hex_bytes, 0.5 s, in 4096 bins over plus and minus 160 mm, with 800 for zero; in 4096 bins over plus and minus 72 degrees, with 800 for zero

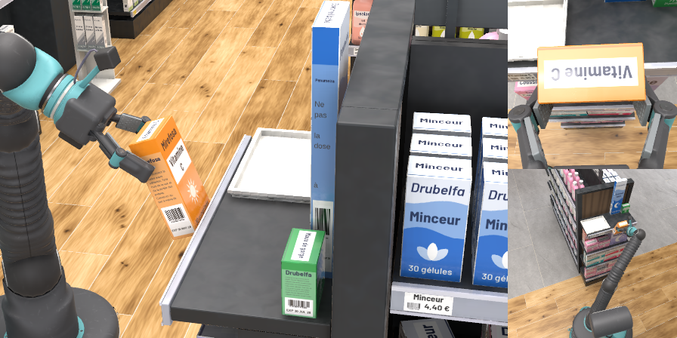R -146 525 1013, 82 54 -18, -21 0 -98, 74. Camera 1629, -1 47 88, 100 3 0

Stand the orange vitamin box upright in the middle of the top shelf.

9448028F8807984805481
